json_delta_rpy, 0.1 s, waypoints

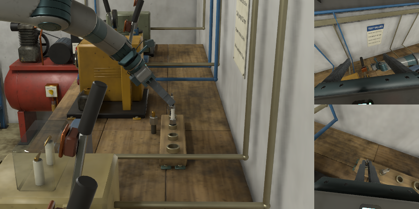R 788 163 99, 64 15 -76, 24 -97 0, 11. L 547 296 568, 83 -25 -50, -24 -97 8, 128. Camera 789 -1267 612, -3 94 -35, 100 3 -1

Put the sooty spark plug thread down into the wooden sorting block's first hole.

{"right": {"position": {"x": -0.5, "y": -0.3, "z": -9.9}, "rotation": {"roll": 0.2, "pitch": 0.9, "yaw": -0.3}, "grip": 0.00}, "left": {"position": {"x": 0.1, "y": 0.0, "z": -0.1}}}
